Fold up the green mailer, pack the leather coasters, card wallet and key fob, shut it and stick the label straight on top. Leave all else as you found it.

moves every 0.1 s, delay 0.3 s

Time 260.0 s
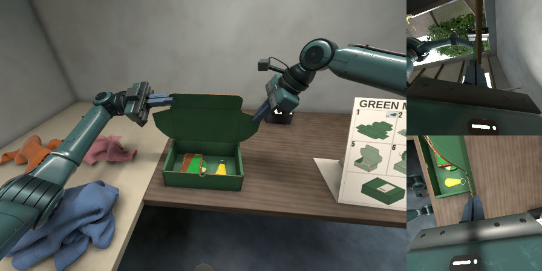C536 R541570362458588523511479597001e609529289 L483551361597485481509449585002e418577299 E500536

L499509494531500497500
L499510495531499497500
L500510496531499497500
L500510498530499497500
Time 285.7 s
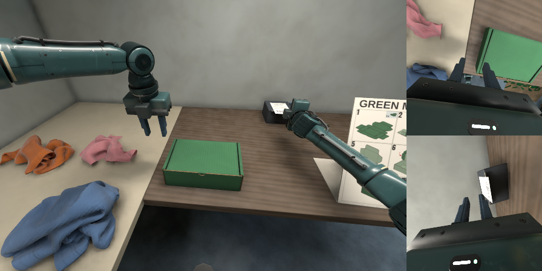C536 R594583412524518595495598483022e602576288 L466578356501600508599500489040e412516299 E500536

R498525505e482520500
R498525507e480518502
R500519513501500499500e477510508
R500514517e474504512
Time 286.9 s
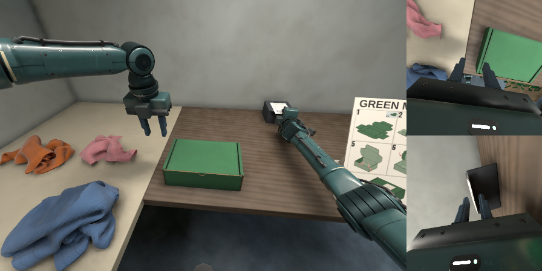C536 R594595423524517596496599484022e583582296 L466578356501600508599500489040e412517299 E500536

R500500501500499500478
hold
R500500500
hold
hold
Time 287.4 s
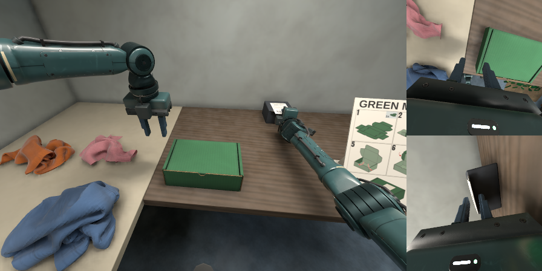C536 R594595424524517596496599484018e582581296 L466578356501600508599500489040e412517299 E500536

hold
R500504499
R500498495e505506495
R499492490498500502500e510510491
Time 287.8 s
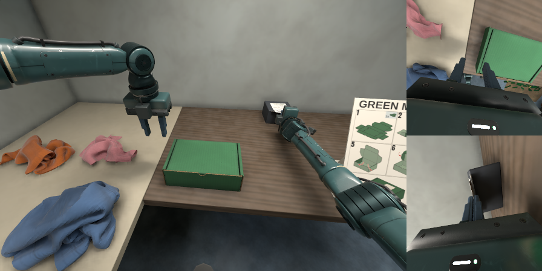C536 R594594424523516596497599485000e583581296 L466578356501600508599500489040e412517299 E500536

R499486487e515509489
R499482487
R496478479
R491473469
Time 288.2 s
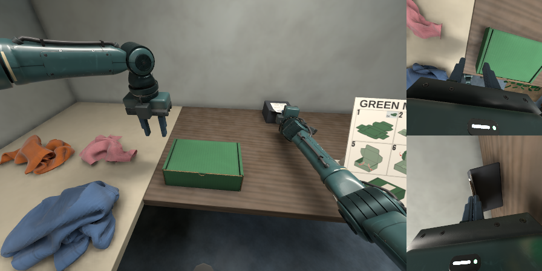C536 R593593422523517596496599484000e584583294 L466578356501600508599500489040e412517299 E500536

R480478464e520512478
R469488465e510514481
R463496467e500516485
R461499468e494518487
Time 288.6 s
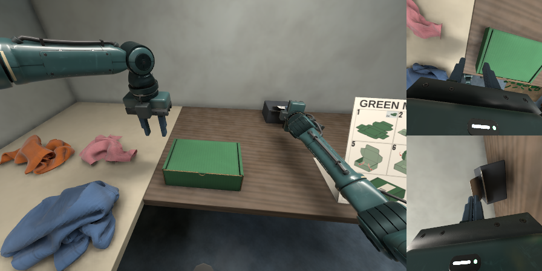C536 R591584413523518596496598483000e593586287 L466578356501600508599500489040e412516299 E500536

R460500468e491517489
R459501469e489517491
R458502469e486516493
R458502469e483515493
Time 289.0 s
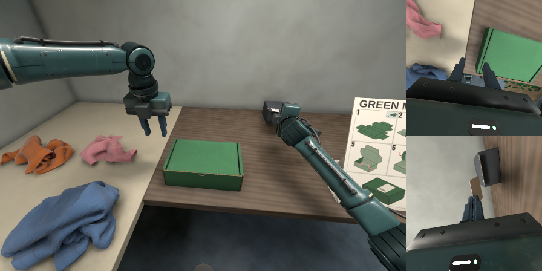C536 R577581398523518596496598483000e595593280 L466578356501600508599500489040e412517299 E500536

R459501469e482514494
R459502469e480514495
R459502469e478513495
R459501469500500499500e476512496
